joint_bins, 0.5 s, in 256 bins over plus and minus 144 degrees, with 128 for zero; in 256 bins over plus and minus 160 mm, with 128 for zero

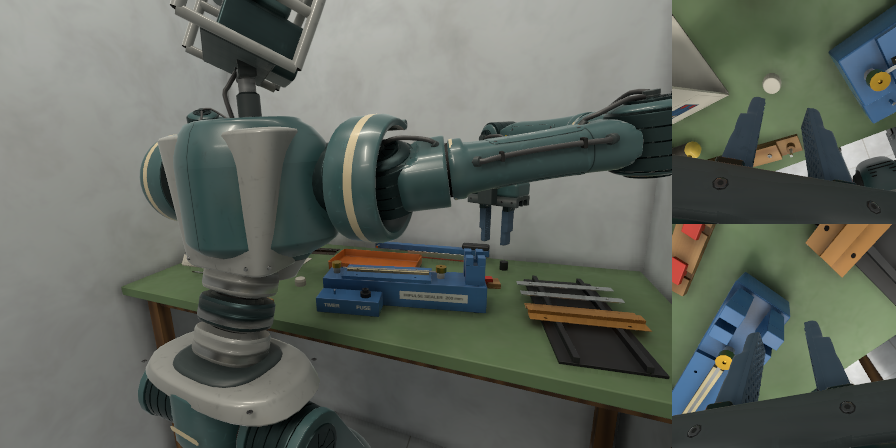R joints 119 75 -114 118 -81 91 68, 377 -338 174, 0 0 -100, -45 -90 0, 35. L joints 120 40 -111 124 -71 77 -137, 347 129 185, -1 -1 -100, -57 -82 1, 33. Torso joints 361. Base. Camera -404 -421 391, 83 51 -23, 51 -86 -6

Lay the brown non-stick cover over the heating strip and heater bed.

121 135 129 119 122 125 62 81 128 128 128 128 128 128 128 76 128 128 128 128
